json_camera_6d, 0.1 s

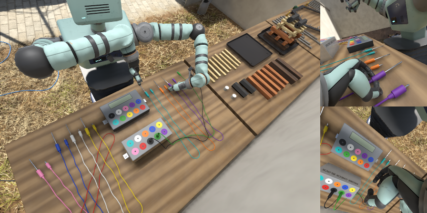R -87 -93 660, 39 92 3, -7 -1 100, 11, tips 14 23 91, 15 56 92, 5 37 63. L 70 -122 946, -43 -4 90, 81 -47 37, 5, tips 15 -25 90, 15 -50 91, 5 -36 62. Base. Camera 1584, 14 -46 -88
{"right": {"position": [-0.087, -0.093, 0.660], "rotation": [-0.918, 0.391, -0.060, -0.068, -0.007, 0.998], "gripper": 0.011, "thumb": [0.014, 0.023, 0.091], "index": [0.015, 0.056, 0.092], "middle": [0.005, 0.037, 0.063]}, "left": {"position": [0.070, -0.122, 0.946], "rotation": [-0.407, -0.883, -0.232, 0.805, -0.467, 0.365], "gripper": 0.005, "thumb": [0.015, -0.025, 0.090], "index": [0.015, -0.050, 0.091], "middle": [0.005, -0.036, 0.062]}, "base": [0.000, 0.000, 0.000]}

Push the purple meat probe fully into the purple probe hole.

{"right": {"position": [-0.087, -0.094, 0.661], "rotation": [-0.918, 0.391, -0.061, -0.069, -0.007, 0.998], "gripper": 0.010, "thumb": [0.014, 0.023, 0.090], "index": [0.014, 0.056, 0.092], "middle": [0.005, 0.037, 0.063]}, "left": {"position": [0.071, -0.122, 0.947], "rotation": [-0.407, -0.883, -0.234, 0.805, -0.468, 0.365], "gripper": 0.000, "thumb": [0.016, -0.043, 0.081], "index": [0.018, -0.036, 0.082], "middle": [0.005, -0.036, 0.059]}, "base": [0.000, 0.000, 0.000]}
